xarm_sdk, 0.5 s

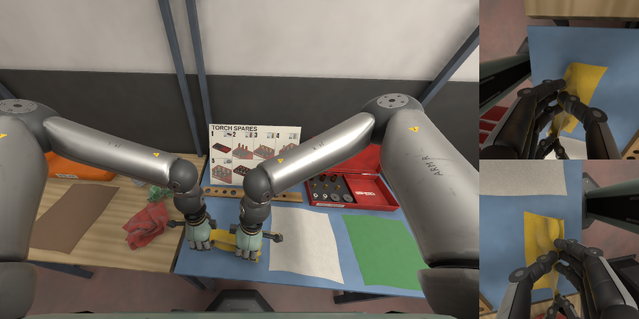R 299 -18 82, -13 8 -99, -98 11 14, 0, tips 0 -11 146, 23 1 145, 0 6 148, -23 -1 146. L 322 118 82, -14 -5 -99, 99 -11 -13, 0, tips 0 8 145, 23 1 145, 0 -8 149, -23 2 145. Base. Head 0 45. Camera 136 1 673, 70 0 -71, 0 -100 0
right.set_servo_cartesian([299.0, -17.7, 82.1, 171.8, 3.8, -96.9])
right.set_gripper_position(1)
right.move_thumb(0.0, -11.4, 145.7)
right.move_index(23.0, 1.2, 144.6)
right.move_middle(0.0, 6.4, 148.3)
right.move_ring(-23.0, -1.4, 145.6)
left.set_servo_cartesian([322.1, 117.9, 81.7, -172.3, 3.6, 84.4])
left.set_gripper_position(0)
left.move_thumb(0.0, 8.4, 145.4)
left.move_index(23.0, 0.9, 144.9)
left.move_middle(0.0, -8.0, 149.2)
left.move_ring(-23.0, 2.4, 145.4)
base.move(0.0, 0.0, 0.0)
head.move(0.0, 45.0)

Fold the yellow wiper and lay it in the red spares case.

right.set_servo_cartesian([307.2, -18.0, 119.3, 171.2, 4.2, -96.9])
right.set_gripper_position(0)
right.move_thumb(0.0, -0.5, 141.0)
right.move_index(23.0, 0.9, 144.5)
right.move_middle(0.0, -2.7, 144.9)
right.move_ring(-23.0, -4.3, 144.2)
left.set_servo_cartesian([327.6, 117.8, 118.6, -171.5, 3.7, 84.4])
left.move_thumb(0.0, -1.8, 141.3)
left.move_index(23.0, 0.3, 145.3)
left.move_middle(0.0, 3.0, 145.1)
left.move_ring(-23.0, 4.7, 145.0)
